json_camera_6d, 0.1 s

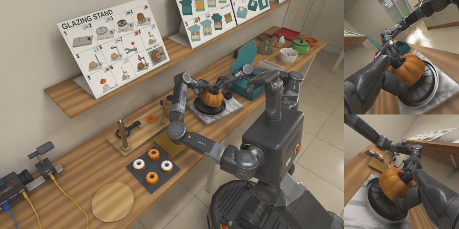R 281 -128 1405, -51 77 39, -73 -15 -66, 40, tips 15 20 124, 23 75 125, 7 75 125, -11 43 56, -22 42 51. L 200 -111 1365, 25 60 76, -86 49 -11, 41, tips 15 -22 123, 23 -77 125, 6 -77 125, -10 -43 56, -22 -42 50. Base. Camera 987, 0 -72 -69
{"right": {"position": [0.281, -0.128, 1.405], "rotation": [0.451, 0.620, -0.642, -0.733, -0.153, -0.663], "gripper": 0.040, "thumb": [0.015, 0.020, 0.124], "index": [0.023, 0.075, 0.125], "middle": [0.007, 0.075, 0.125], "ring": [-0.011, 0.043, 0.056], "little": [-0.022, 0.042, 0.051]}, "left": {"position": [0.200, -0.111, 1.365], "rotation": [0.440, 0.625, -0.645, -0.862, 0.494, -0.109], "gripper": 0.041, "thumb": [0.015, -0.022, 0.123], "index": [0.023, -0.077, 0.125], "middle": [0.006, -0.077, 0.125], "ring": [-0.010, -0.043, 0.056], "little": [-0.022, -0.042, 0.050]}, "base": [0.000, 0.000, 0.000]}

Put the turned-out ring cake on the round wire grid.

{"right": {"position": [0.283, -0.129, 1.409], "rotation": [0.445, 0.628, -0.639, -0.731, -0.157, -0.664], "gripper": 0.025, "thumb": [0.016, 0.029, 0.123], "index": [0.024, 0.065, 0.123], "middle": [0.006, 0.068, 0.122], "ring": [-0.010, 0.043, 0.056], "little": [-0.021, 0.042, 0.050]}, "left": {"position": [0.196, -0.111, 1.366], "rotation": [0.443, 0.628, -0.640, -0.860, 0.498, -0.108], "gripper": 0.025, "thumb": [0.016, -0.031, 0.122], "index": [0.024, -0.069, 0.124], "middle": [0.005, -0.067, 0.123], "ring": [-0.010, -0.043, 0.056], "little": [-0.021, -0.041, 0.051]}, "base": [0.000, 0.000, 0.000]}
